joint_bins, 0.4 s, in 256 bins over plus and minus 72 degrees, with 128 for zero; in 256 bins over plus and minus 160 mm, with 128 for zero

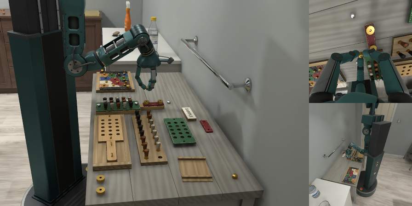R joints -35 -10 132 29 -93 139, 265 197 88, 1 0 -100, -9 -100 0, 11, tips 0 -12 152, 13 7 152, -13 7 152. Torso joints 656. Base. Camera 821 -853 576, -40 81 -43, 89 46 5

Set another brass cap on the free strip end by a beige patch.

91 114 140 130 128 123 0 128 128 128 128 128 128 128 128 128 128 128 128 128
